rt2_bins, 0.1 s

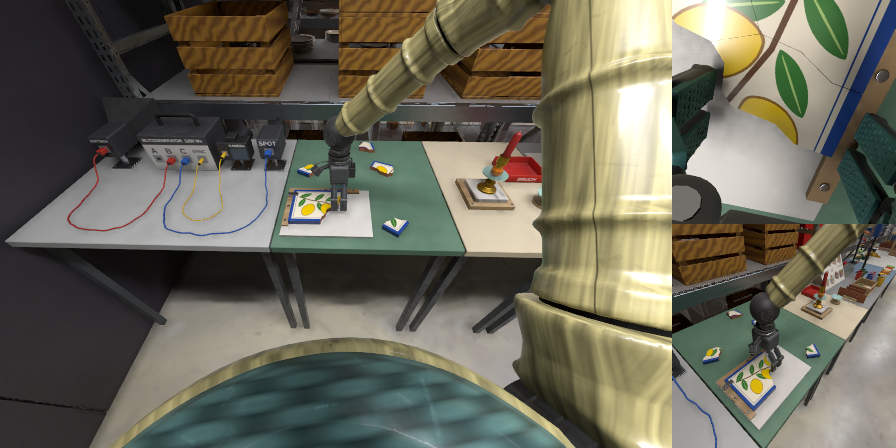R 737 -109 30, 1 -1 -100, 99 -17 1, 98. Camera 128 -11 576, 66 -9 -74, -14 -99 0

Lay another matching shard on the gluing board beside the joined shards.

0 128 127 133 128 128 128 32
